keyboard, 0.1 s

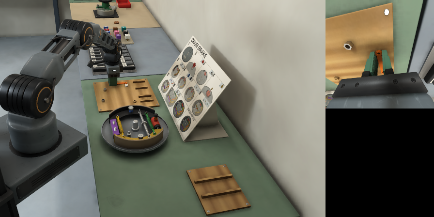R -191 794 1379, 0 100 -1, -27 1 96, 15. Base. Camera 807, 4 56 83, 100 -7 0

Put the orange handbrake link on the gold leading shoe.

> r4 s1 x8
